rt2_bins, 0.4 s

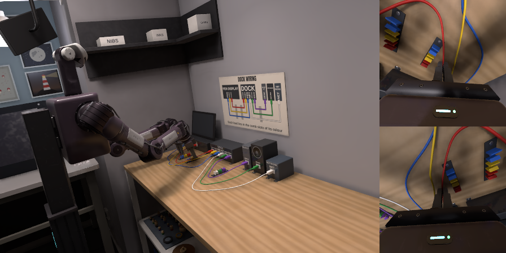R 641 23 36, 30 -6 -95, 43 90 8, 3. L 647 185 33, 22 5 -97, -41 91 -5, 2. Base. Camera -169 -1217 554, 53 82 -22, 81 -57 -15

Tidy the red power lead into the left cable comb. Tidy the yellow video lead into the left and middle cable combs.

0 138 112 142 124 144 107 255 146 152 143 123 148 152 255 128 128 128
